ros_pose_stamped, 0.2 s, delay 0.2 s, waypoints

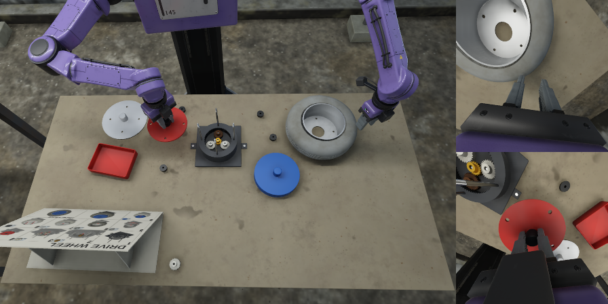R 445 -119 131, -1 0 -100, 61 -79 0, 25. L 533 549 126, 0 0 -100, -33 94 0, 32. Base. Camera 968 67 957, -42 1 -91, 11 99 -3
right_pose: {position: {x: 0.4448, y: -0.1192, z: 0.1307}, orientation: {x: -0.946, y: -0.325, z: 0.002, w: 0.002}}
right_gripper: {position: 0.0246}
left_pose: {position: {x: 0.5326, y: 0.5495, z: 0.1257}, orientation: {x: 0.169, y: -0.986, z: 0.000, w: 0.001}}
left_gripper: {position: 0.0321}
base: {forward: 0.0000, left: 0.0000, turn_left: 0.000}

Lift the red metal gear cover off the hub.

right_pose: {position: {x: 0.4348, y: -0.1537, z: 0.0351}, orientation: {x: -0.946, y: -0.325, z: 0.002, w: 0.001}}
right_gripper: {position: 0.0001}
left_pose: {position: {x: 0.5313, y: 0.5498, z: 0.1263}, orientation: {x: 0.175, y: -0.985, z: 0.000, w: 0.000}}
base: {forward: 0.0002, left: 0.0000, turn_left: -0.001}
